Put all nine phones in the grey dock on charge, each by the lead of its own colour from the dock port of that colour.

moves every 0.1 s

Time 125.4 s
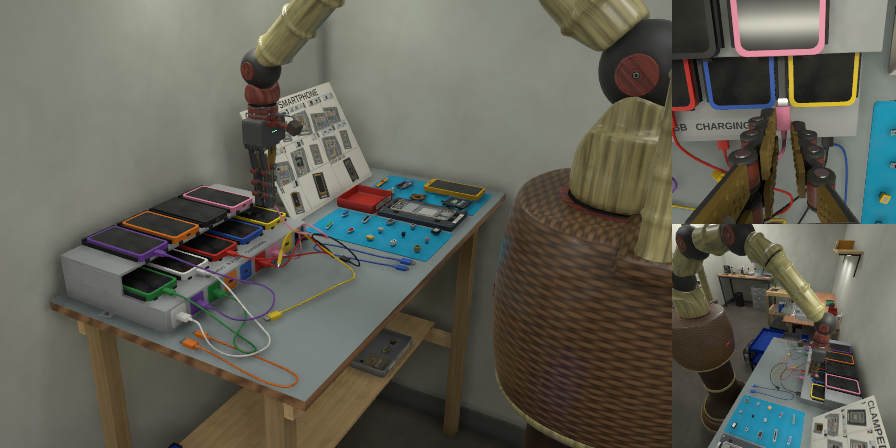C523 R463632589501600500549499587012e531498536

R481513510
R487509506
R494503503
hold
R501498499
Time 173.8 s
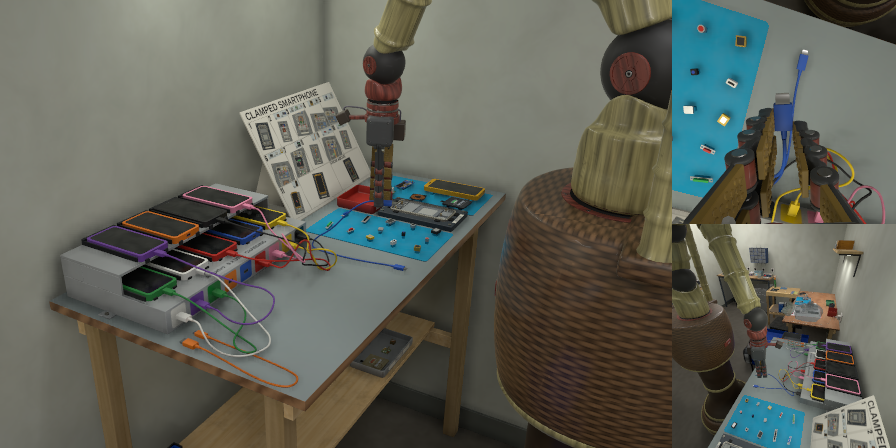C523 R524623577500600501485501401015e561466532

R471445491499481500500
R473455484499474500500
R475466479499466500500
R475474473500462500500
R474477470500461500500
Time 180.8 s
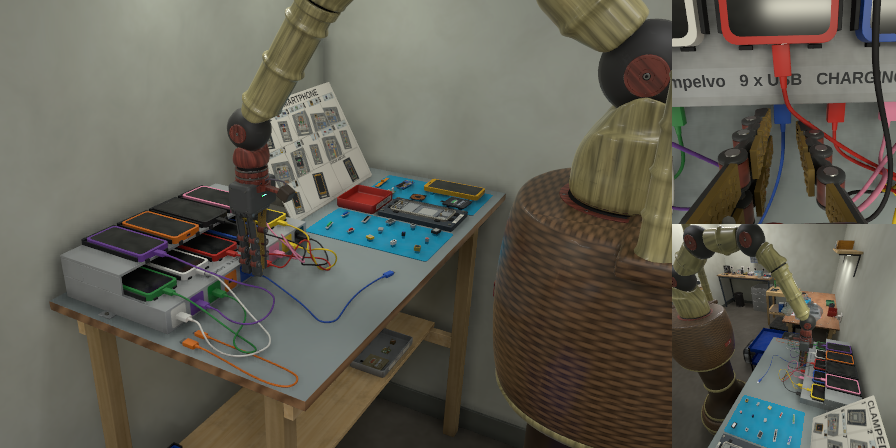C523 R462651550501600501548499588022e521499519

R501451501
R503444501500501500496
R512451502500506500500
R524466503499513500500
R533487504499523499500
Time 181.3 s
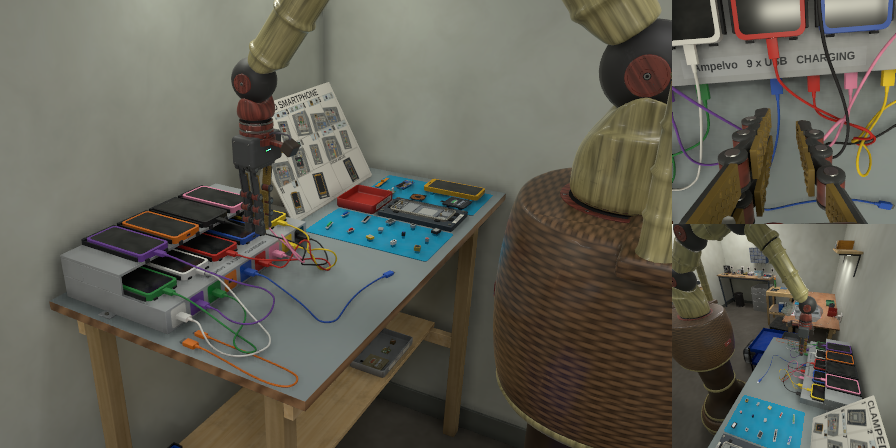C523 R466628550500600501555499584022e530481517

R535501505499532499500
R540511505500537499500
R543513505500538500500
R547513505500538500500
R548513505500537499500
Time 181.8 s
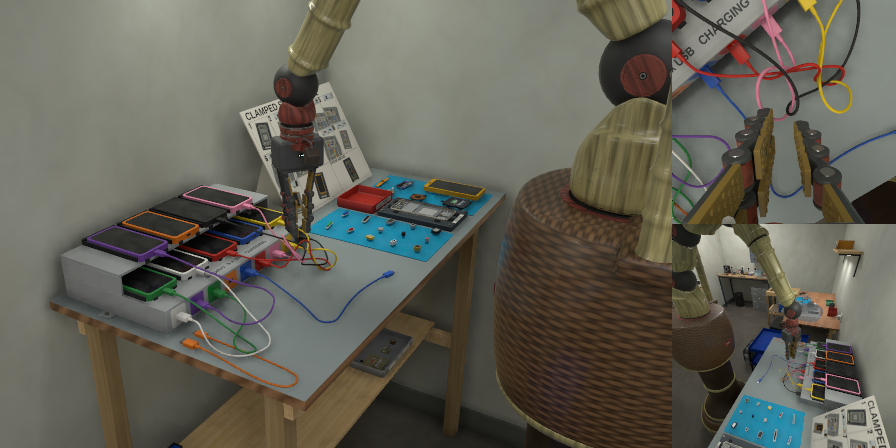C523 R486633553500600500593500537018e538477520

R547513505500537499500
R546514505501537499500
R546514505501538500500
R546514505501538500500
R544513505500538500500
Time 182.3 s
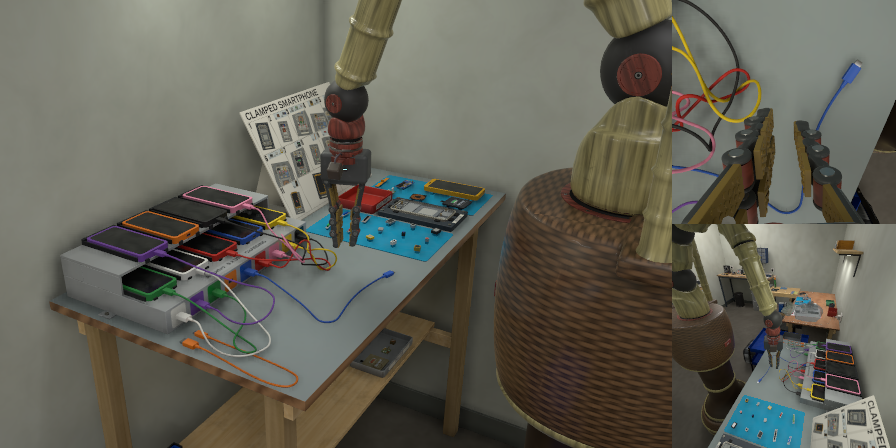C523 R509640556501600500596499472018e545477526

R540513505500536500500
R532512504501533500500
R525512502501527499500
R519518501500516499500e497515514
R517525501e494521517
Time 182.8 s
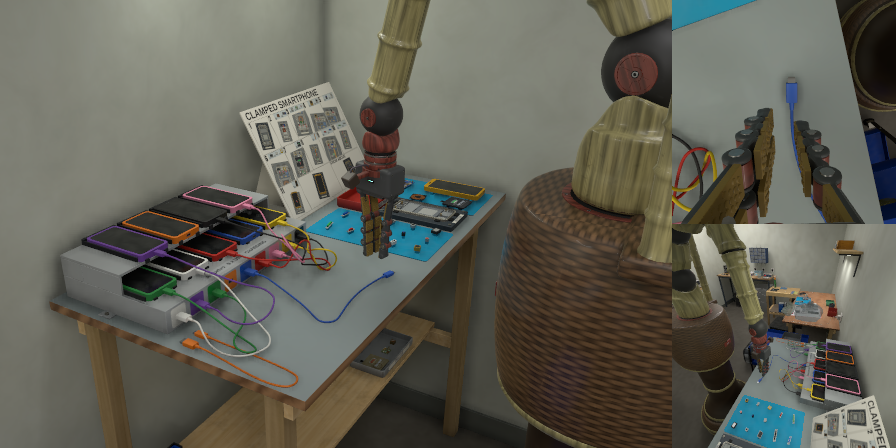C523 R524648557501600500570499428018e550480532

R511525501500501500500e493522514
R505520500e492520508
R501509500e494511504
hold
hold
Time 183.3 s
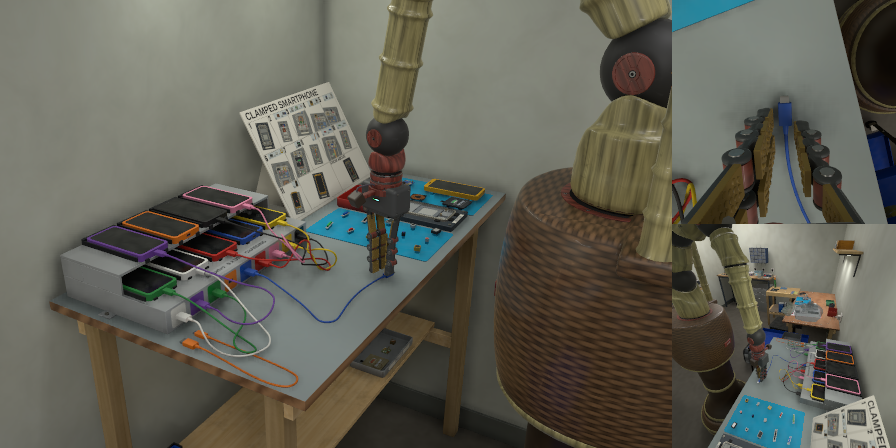C523 R527657558501600500569499428018e548487537

hold
hold
hold
hold
R500499498
hold
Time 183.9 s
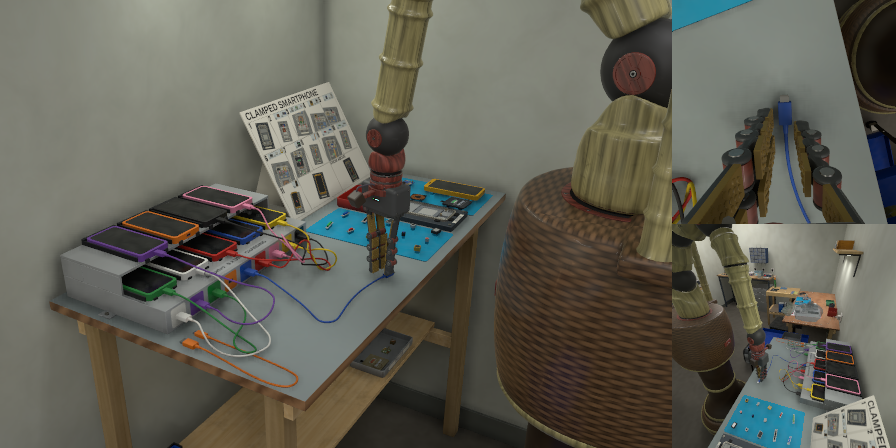C523 R527657558501600500569499428018e547487537

hold
hold
R501503500
R501507500
R502509499500499500500
R501506499501499500482
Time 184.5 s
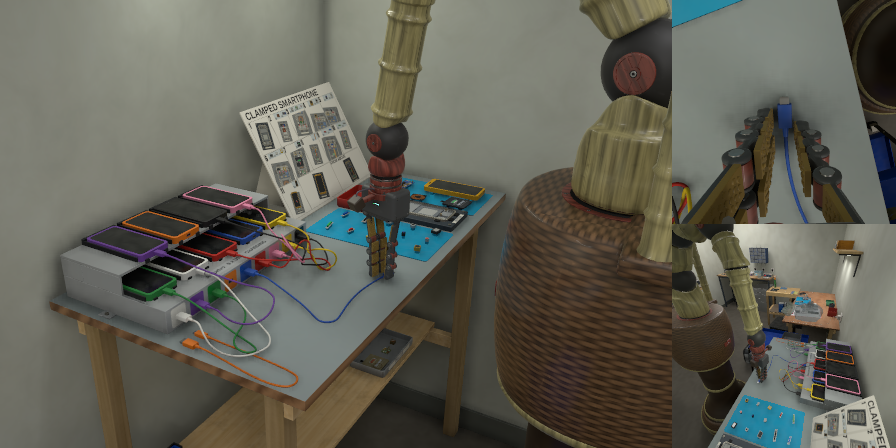C523 R527659558501600500570499428018e547489538

R501503499
R501501499
R501502499
hold
hold
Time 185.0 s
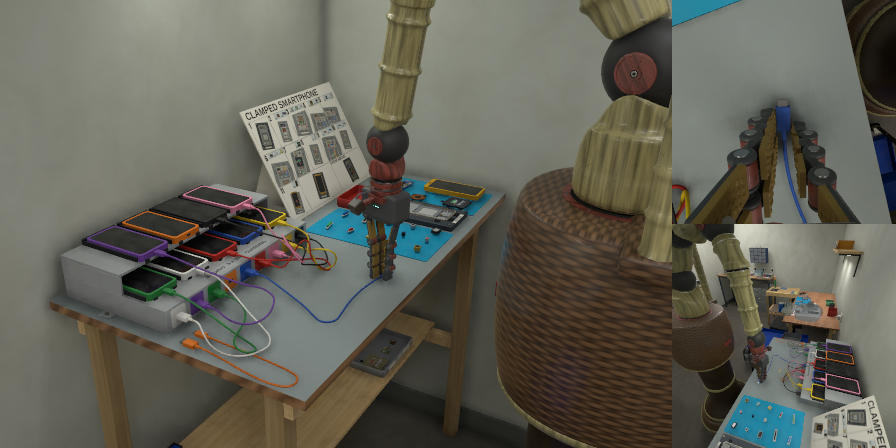C523 R527660558501600501570500428013e546490538

hold
R502501498
hold
hold
R501490498
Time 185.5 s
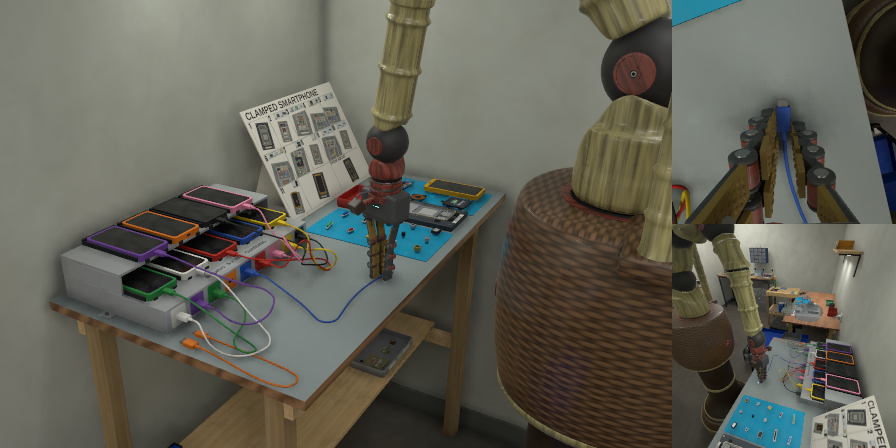C523 R527660558501600501570500428012e546490538

R500478499499499500500
R494467502500494500500
R490462503500486500500
R482457505500477500500
R476454507499471499500
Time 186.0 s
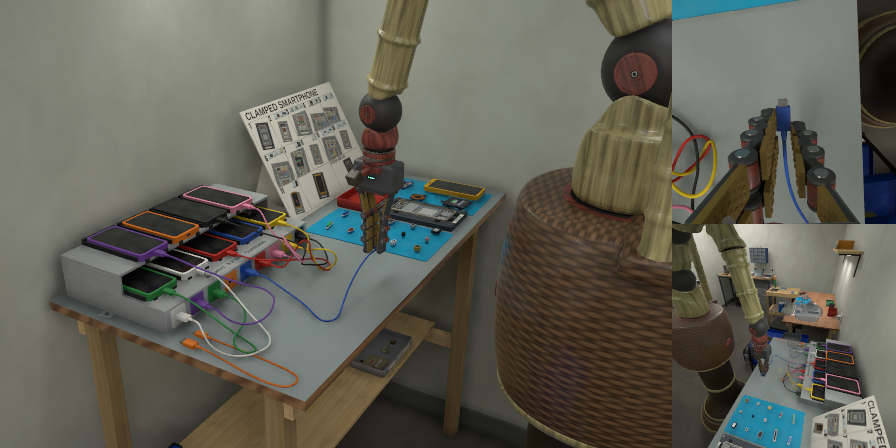C523 R522643559500600501584500446012e550478532

R467457510499468499500
R461465511499467500500
R463478510499466500500
R467487509500465500500
R466493509500464500500
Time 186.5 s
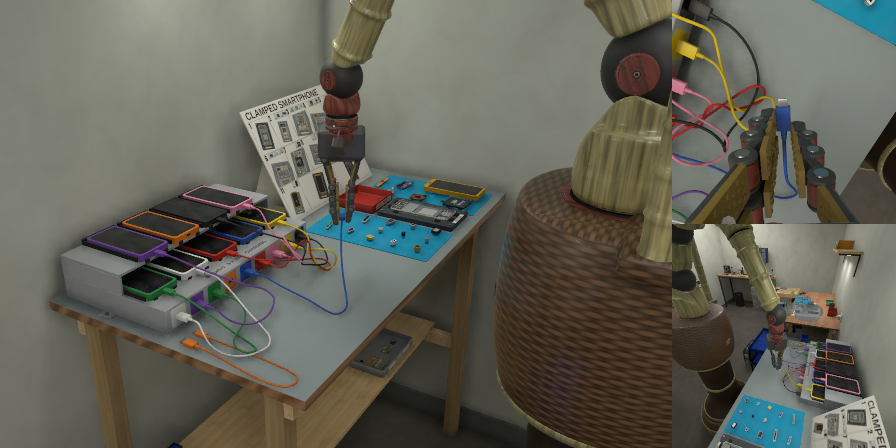C523 R503630565502600500600498503012e547473527

R461495510500464501500
R456496511500464501500
R454497512500464501500
R454497512500463501500
R456497511500463501500
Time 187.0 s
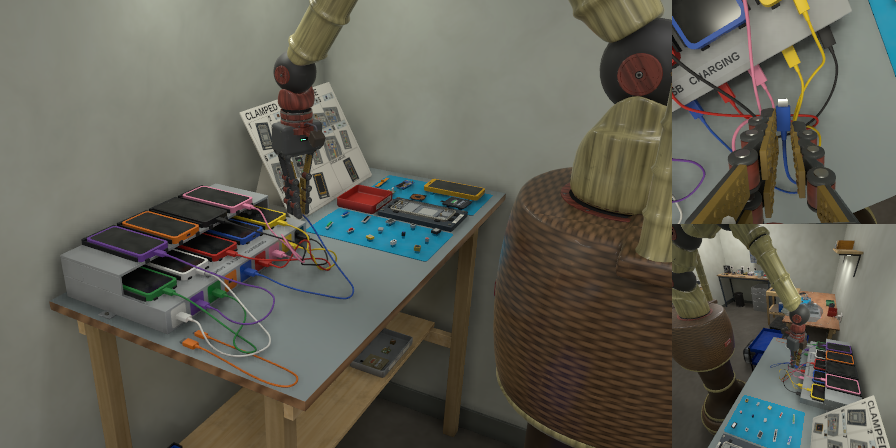C523 R480630571501600500578499562012e538481528

R465497509500464501500
R474499507500467501500
R478508506500478501500
R477518506
R483524505
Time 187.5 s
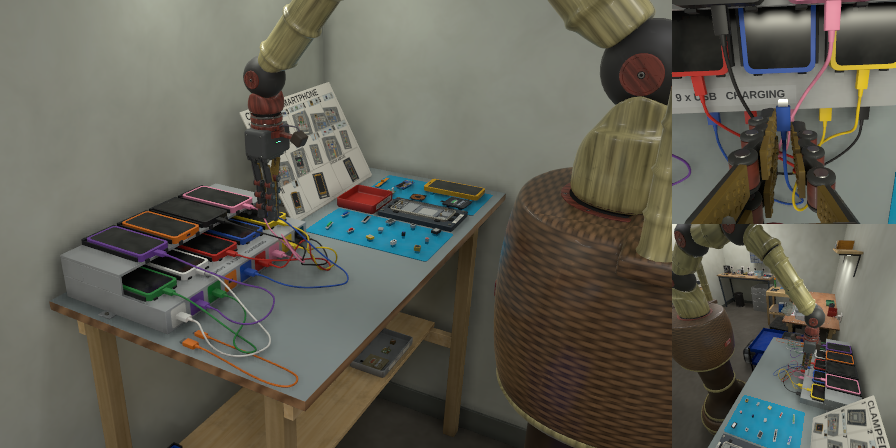C523 R466634574501600500549499587012e530491530

R491524502
R496518499501500501500
R498513496
R499510496
R501511497
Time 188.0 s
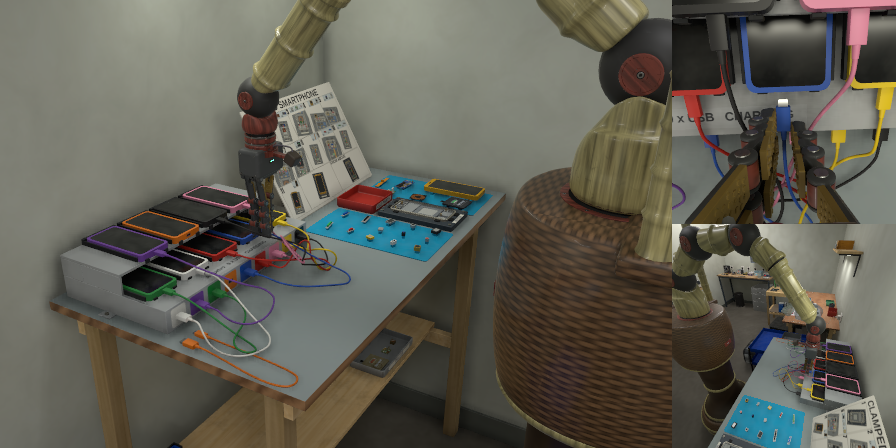C523 R464643573501600501549499587012e526499531

R501510499
R502508502
R503506503
R504504504
R503500503
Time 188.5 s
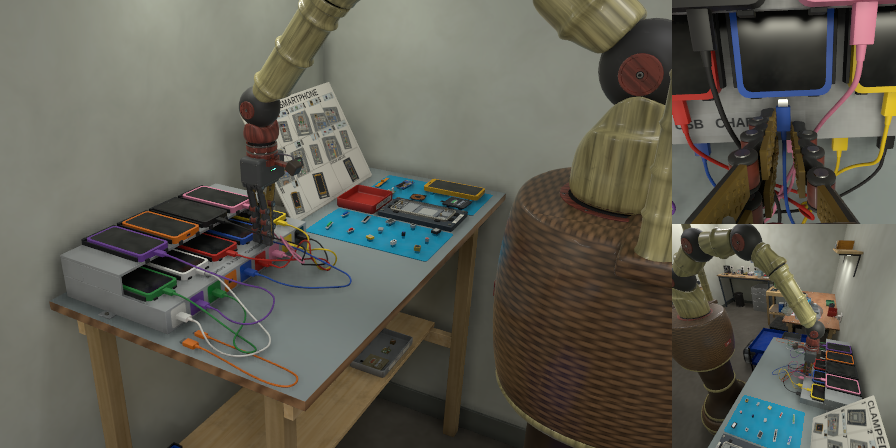C523 R465648575501600501549499587012e525502532

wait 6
R502498500
hold
hold
hold
hold
R500498500500499500500
R499498501
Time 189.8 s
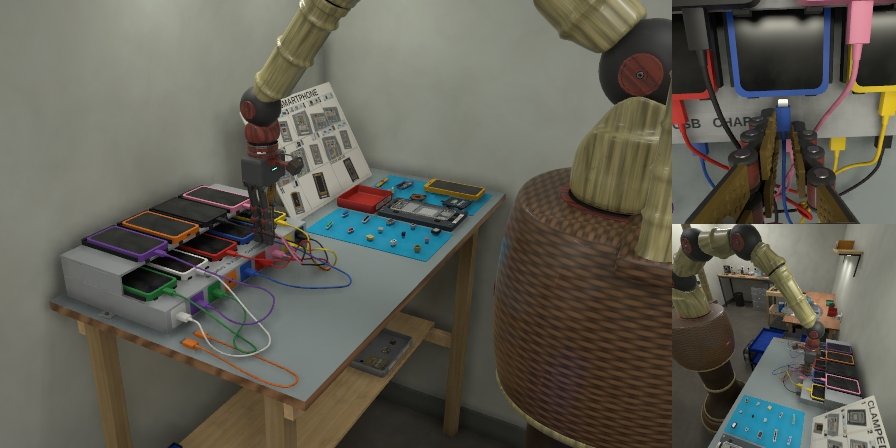C523 R465647575501600501549499587012e525502532

R498498502
R498498502
R499497502
R499497501500500501500
R497497502
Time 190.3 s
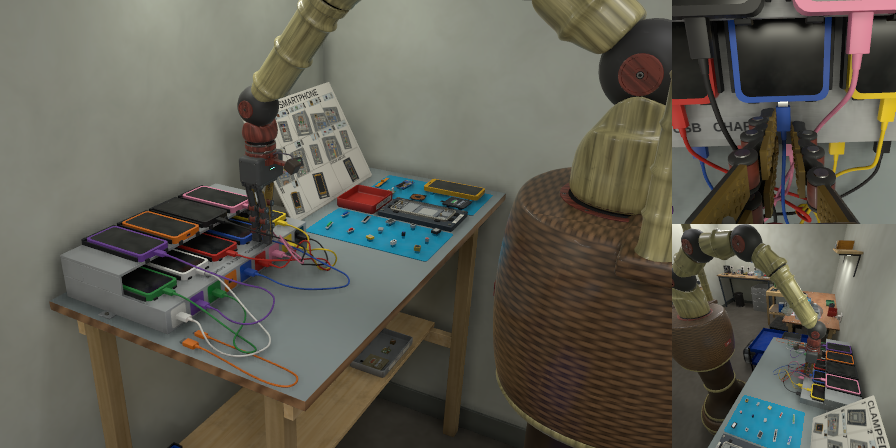C523 R464647576501600501548499587012e525503533

R495497503
R493496505
R493496505501500502500
R494495504
R495495504
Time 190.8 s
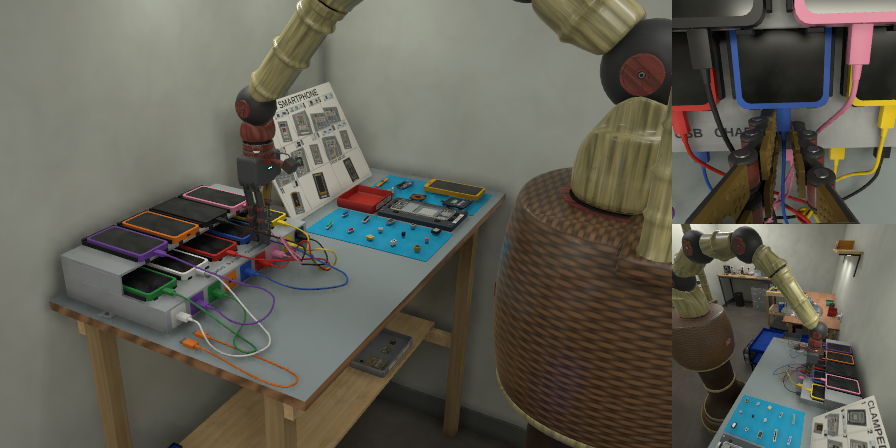C523 R463647576501600500548499588012e524505533

hold
hold
R499496502
R502497500501500501510
R503497500
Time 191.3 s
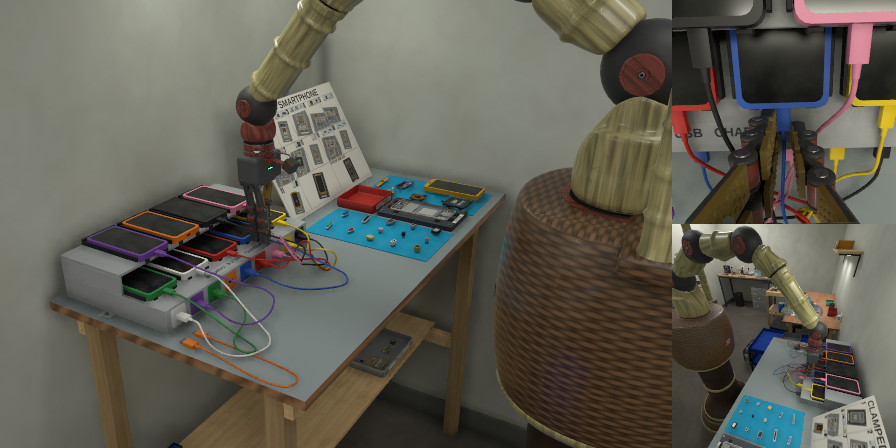C523 R463647576501600500548499588012e525504533

hold
R502497499
hold
hold
R502498500
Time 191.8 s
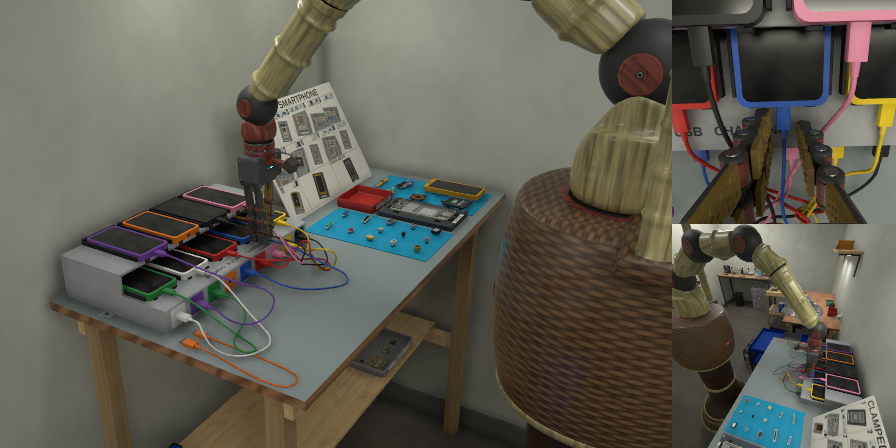C523 R463647576500600501548499588022e525503533

R502493500
R502486499
R501475499
R501468496
R496467483500501500500
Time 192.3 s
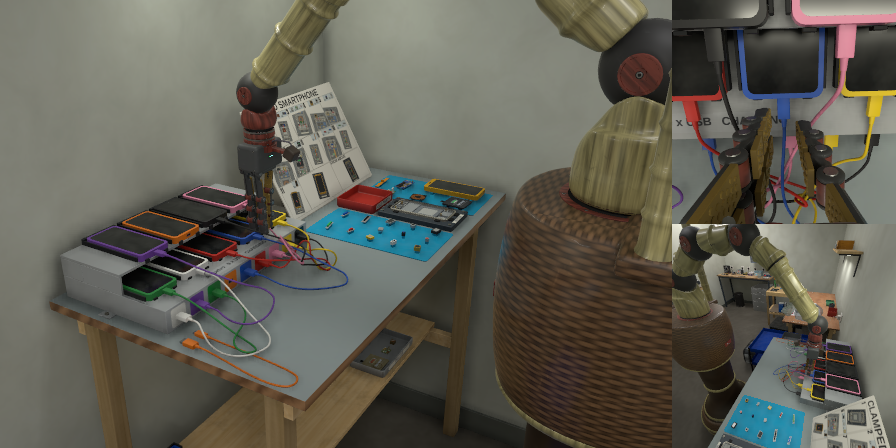C523 R463639576500600501548499588022e527497531

R491472467
R485487450
R482500442
R482509438
R481508439499501500500
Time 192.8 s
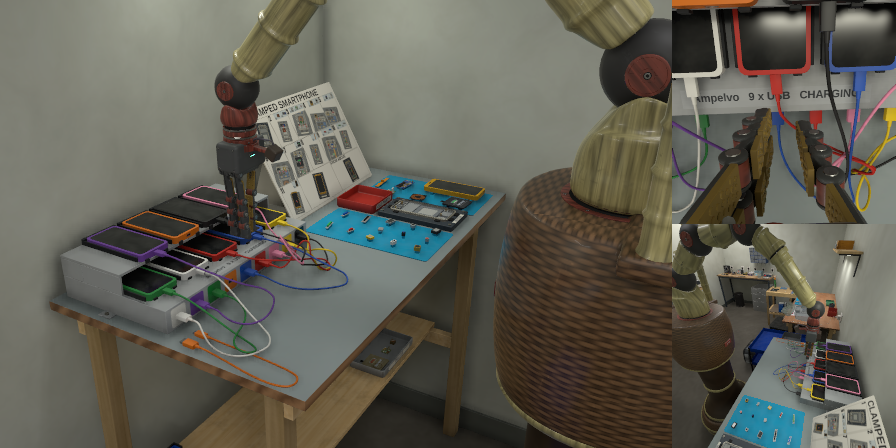C523 R455634552501600501549498587022e523491518

R483507438
R483507439
R483507439
R482508439
R482508439
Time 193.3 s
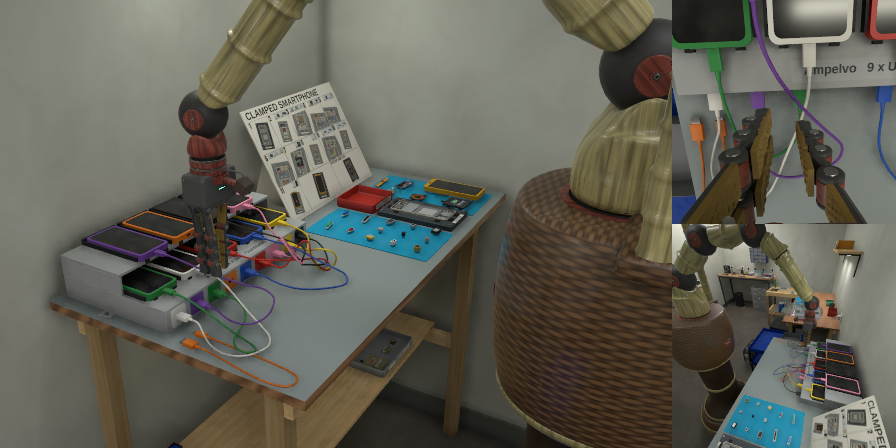C523 R446639521501600501550499587022e516493501

R483509440499501500500
R485513447
R488519456
R493526473
R497528487
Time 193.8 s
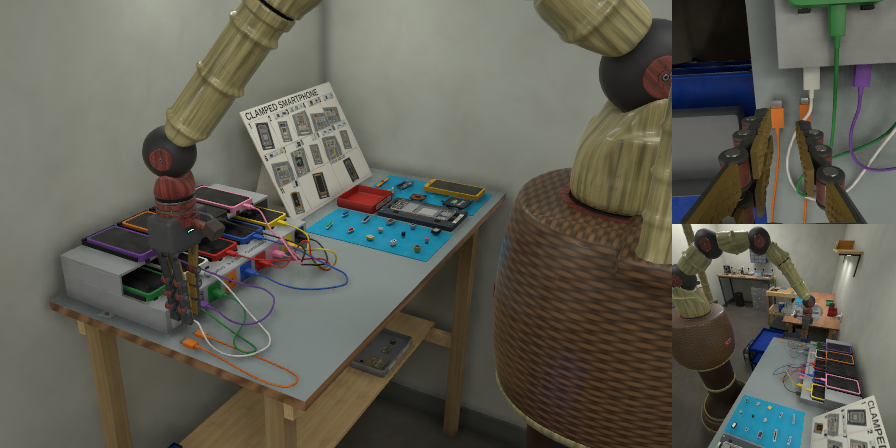C523 R438648496501600501551498586022e510502487

R501525497
R502518500
R502509501
hold
hold
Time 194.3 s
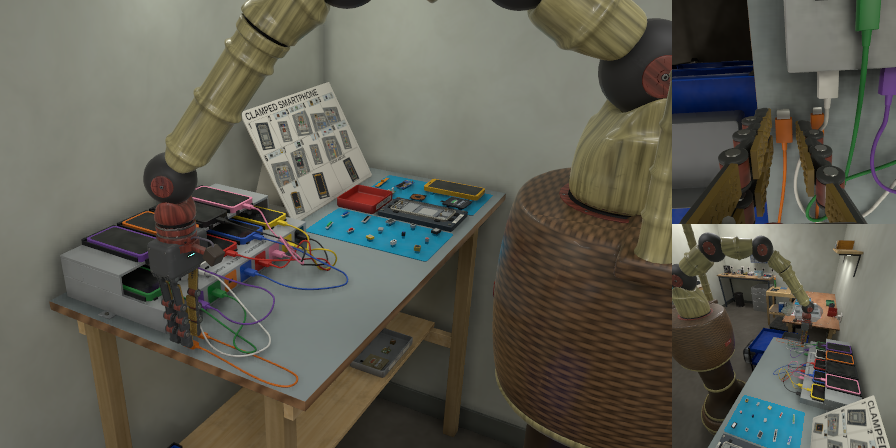C523 R438657495501600500551499586022e507508487

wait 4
R501498501
hold
hold
hold
R502502501
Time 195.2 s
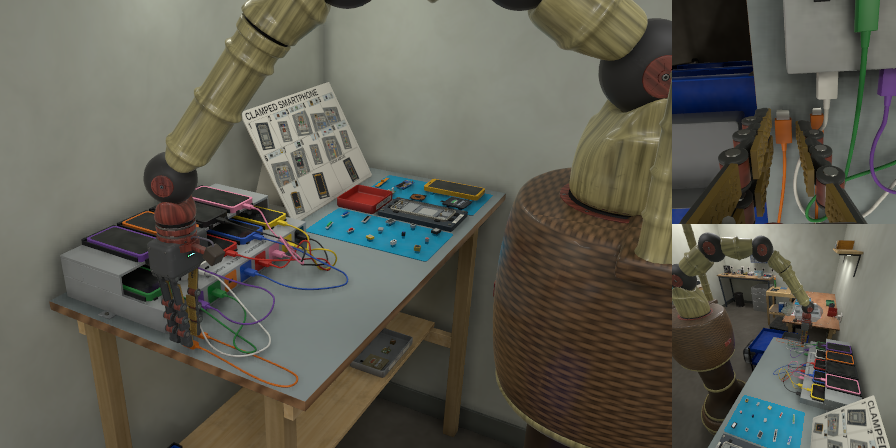C523 R438657495501600500551499586022e507508487

R502507500
R502508500
R502505499
R505500498
R510498495
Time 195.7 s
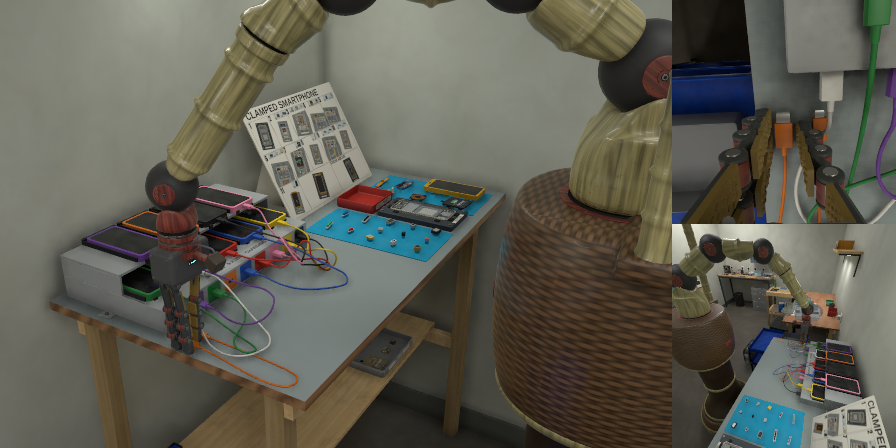C523 R439660495501600500551499586022e507511487

R512498494
R510498495500501500479
R506499498
R502500500500500500500
hold
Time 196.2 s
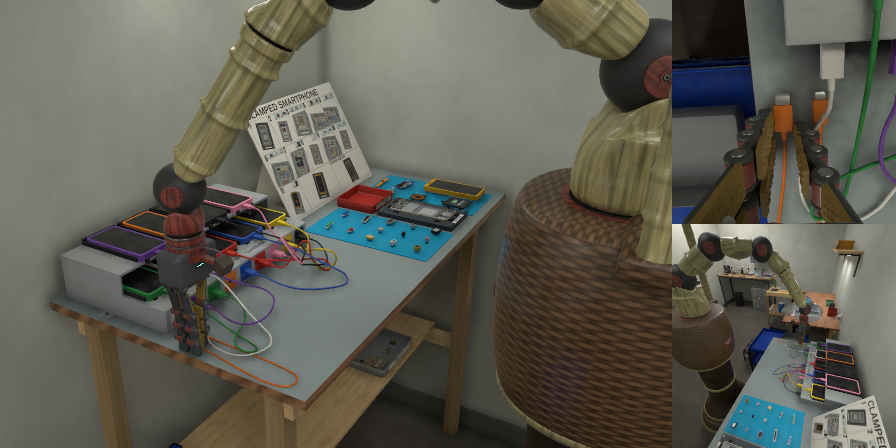C523 R441660493501600500551499586016e508509486

hold
hold
hold
R502487501
R504474500500501500500
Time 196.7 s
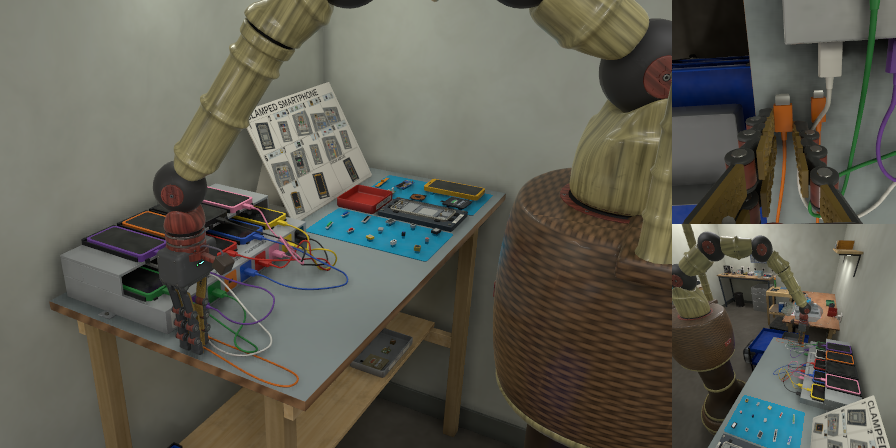C523 R442658493501600500551499586015e508508486

R510459498500505501500
R520455495500509500500
R525452493500511500500
R527452492500512499500
R527452492500513499500
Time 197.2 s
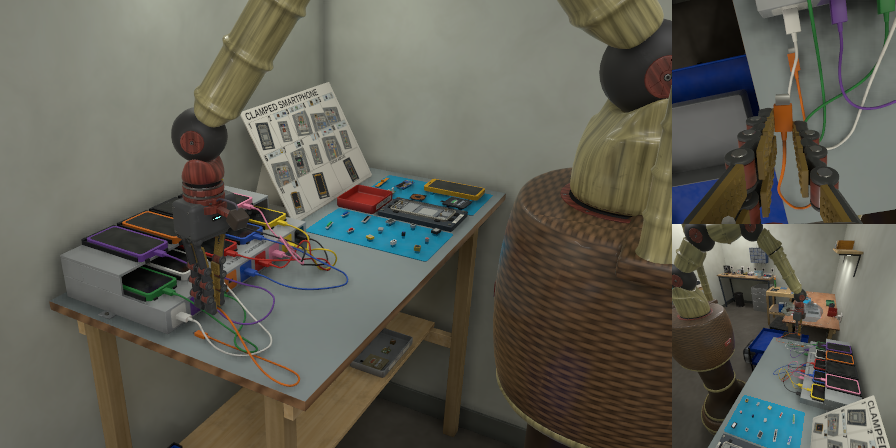C523 R452636490500600501565500576015e518487484

R527452493500514499500
R527452495500513499500
R527451497500512499500
R527451500499511499500
R527451504499512499500
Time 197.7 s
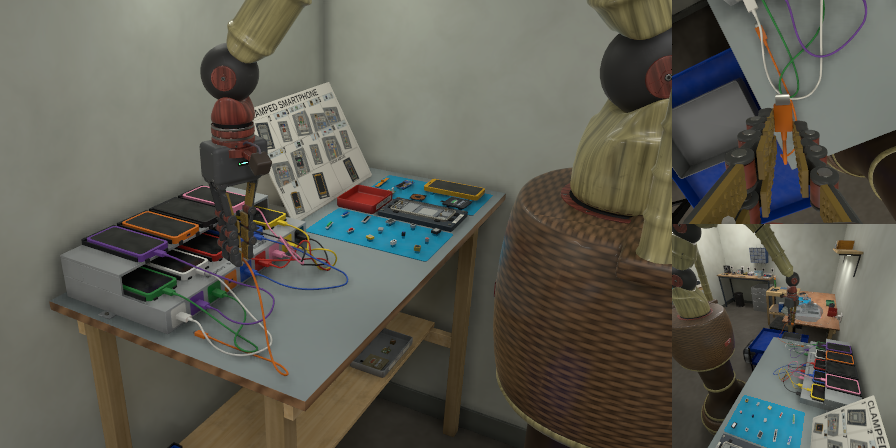C523 R465612488500600500579500561015e534466482

R526452508500514499500
R526452511500515499500
R525452515500515499500
R525453518500515499500
R524453519500514499500
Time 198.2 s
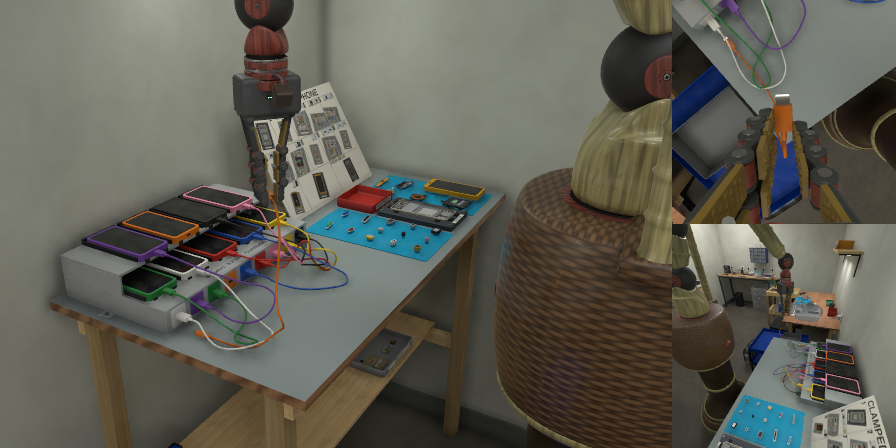C523 R477589495500600500592500539015e553451484

R524453519500513499500
R524453519500512499500
R525454519500513499500
R524453519501513499500
R524453520501513499500
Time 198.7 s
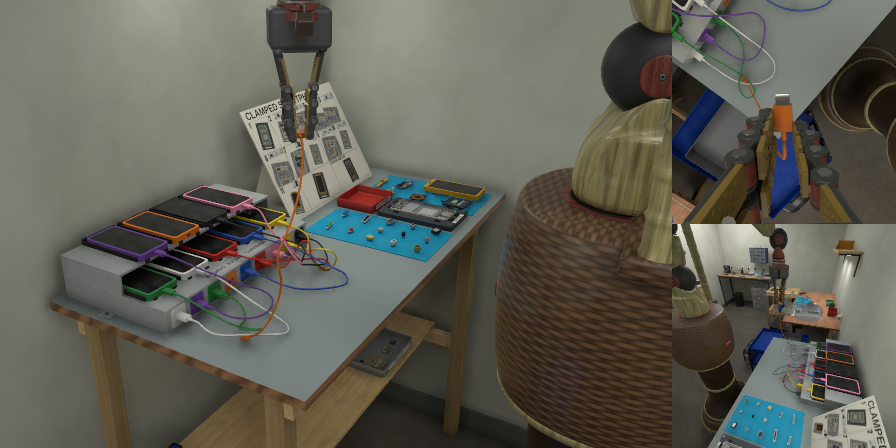C523 R489567504500600501598500518015e573440484

R523455519500512499500
R522457518500512499500
R518463515500510499500
R514470512500507499500
R509483507500504499500
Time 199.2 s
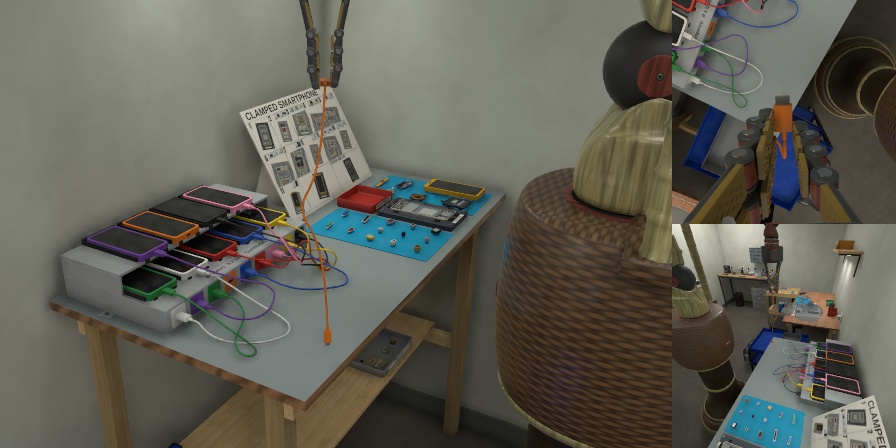C523 R498549511500600500600500501015e587435483

hold
hold
hold
R502498501
hold
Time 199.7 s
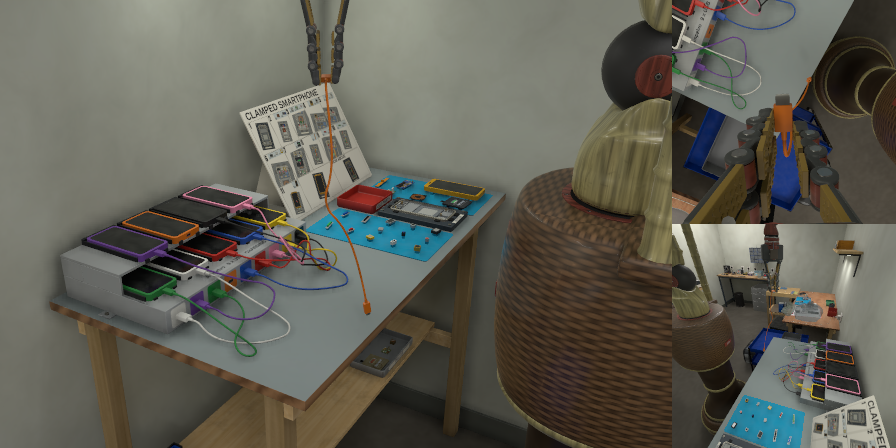C523 R498549512501600500600499500015e588434483

hold
hold
hold
hold
hold
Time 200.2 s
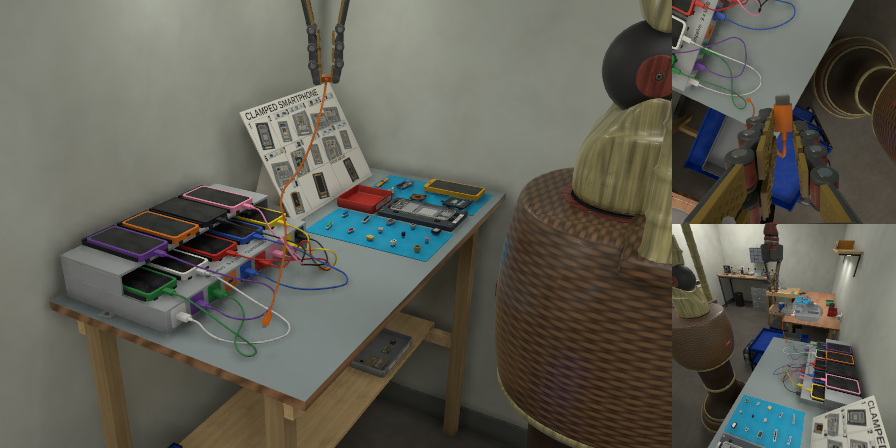C523 R498549512501600500600499500015e588434483

hold
hold
hold
hold
hold
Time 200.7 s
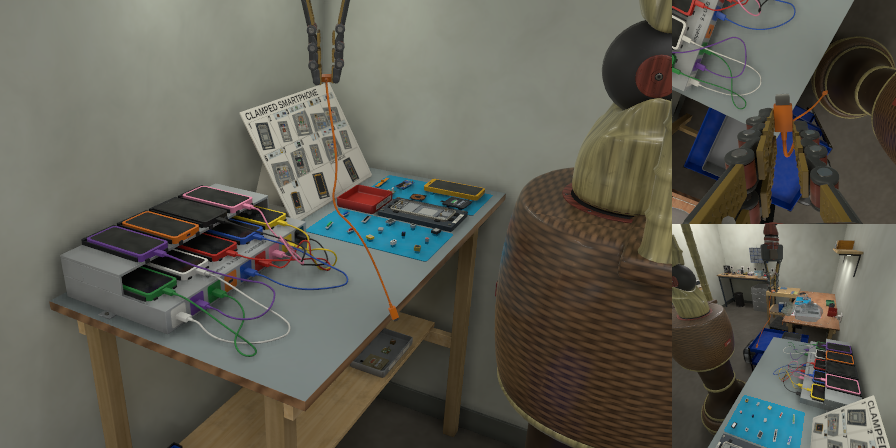C523 R498549512501600500600499500015e588434483

hold
hold
hold
hold
hold
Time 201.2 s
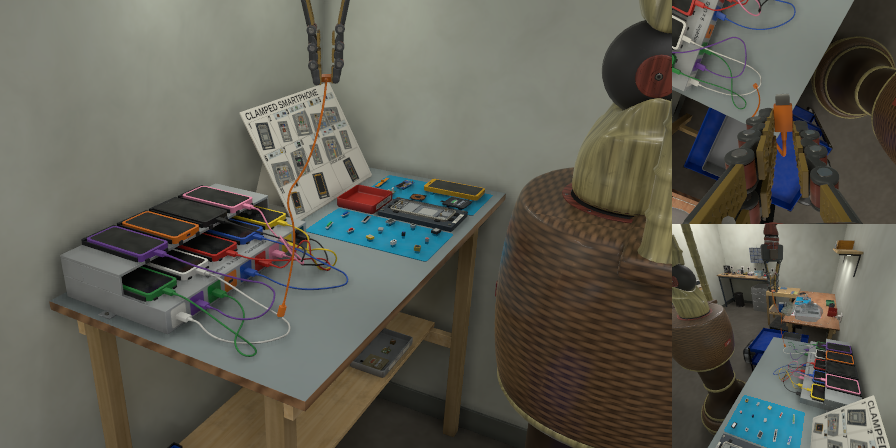C523 R498549512501600500600499500015e588434483

hold
hold
hold
hold
hold
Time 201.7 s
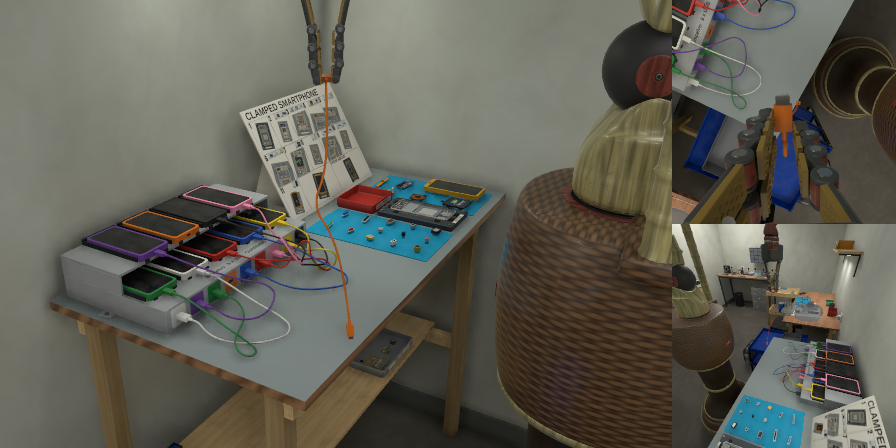C523 R498549512501600500600499500015e588434483

hold
hold
hold
hold
hold
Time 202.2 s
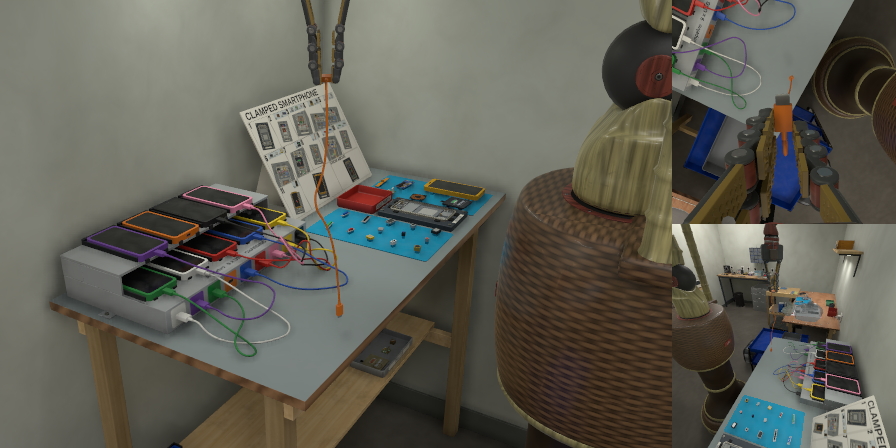C523 R498549512501600500600499500015e588434483

hold
hold
hold
hold
hold
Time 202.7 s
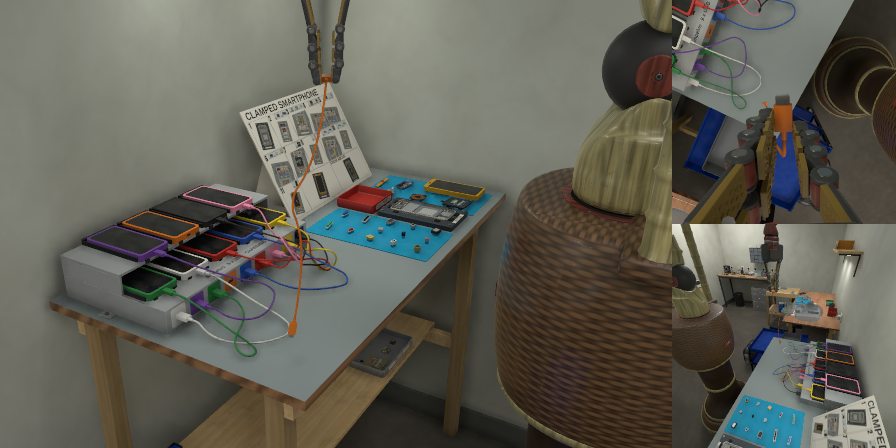C523 R498549512501600500600499500015e588434483

hold
hold
hold
hold
hold
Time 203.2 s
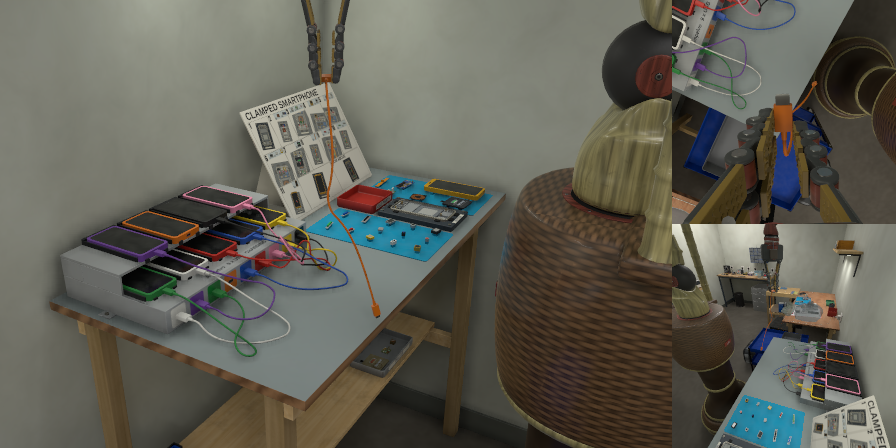C523 R498549512501600500600499500015e588434483

hold
hold
hold
hold
hold
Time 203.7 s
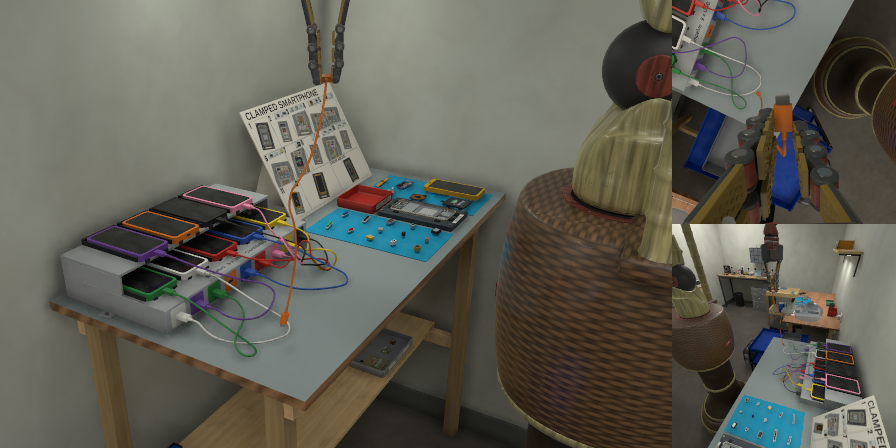C523 R498549512501600500600499500015e588434483

hold
hold
hold
hold
hold
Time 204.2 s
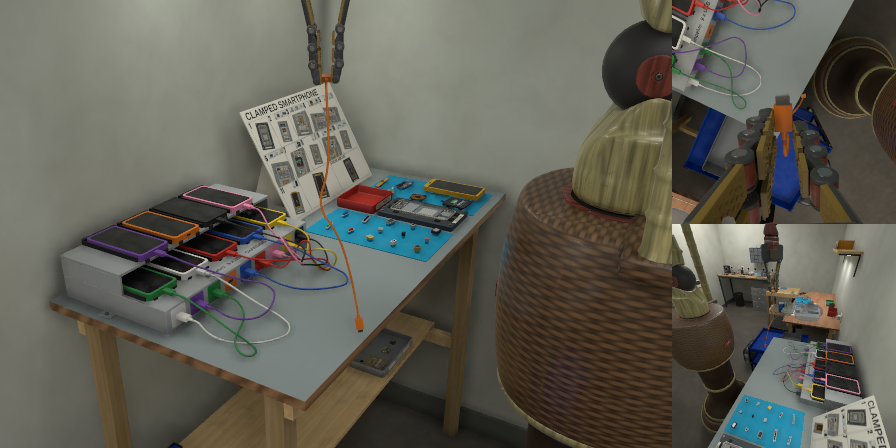C523 R498549512501600500600499500015e588434483

hold
hold
hold
hold
hold
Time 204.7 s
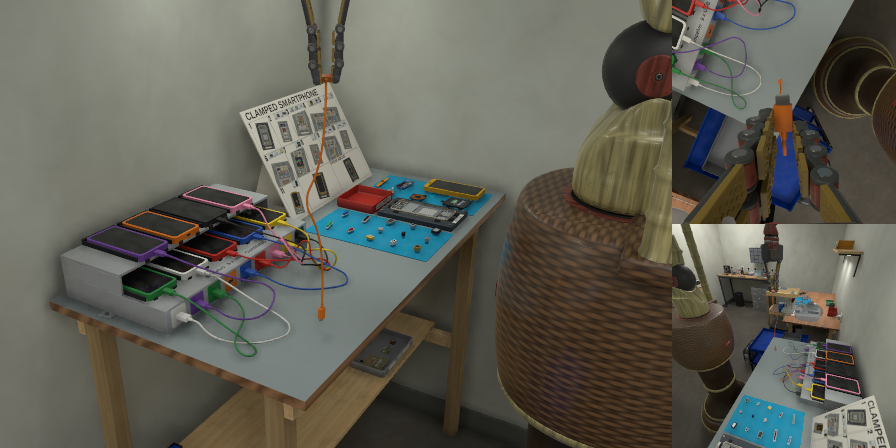C523 R498549512501600500600499500015e588434483

hold
hold
hold
hold
hold
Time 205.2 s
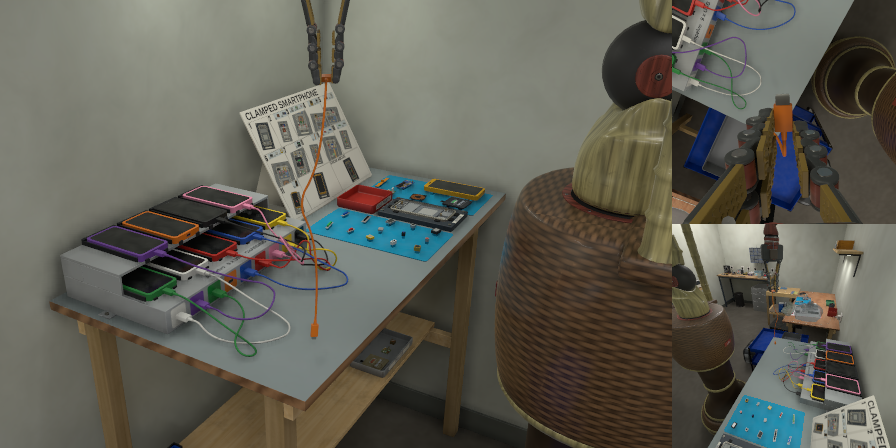C523 R498549512501600500600499500015e588434483

hold
hold
hold
hold
hold
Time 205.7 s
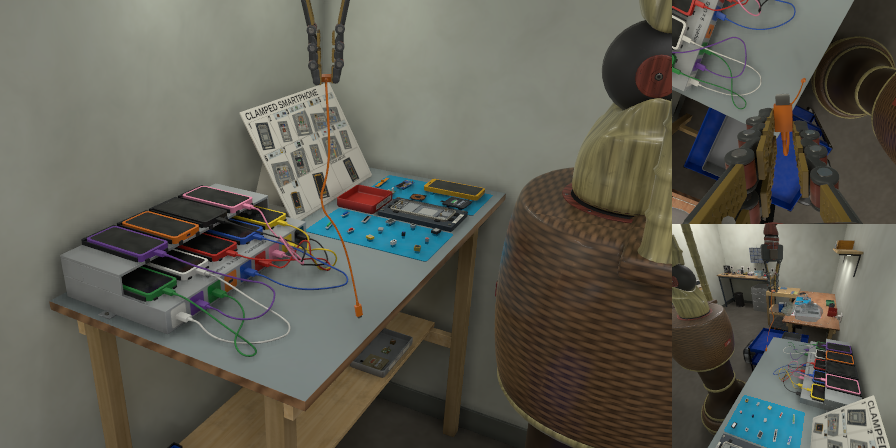C523 R498549512501600500600499500015e588434483

hold
hold
hold
hold
hold
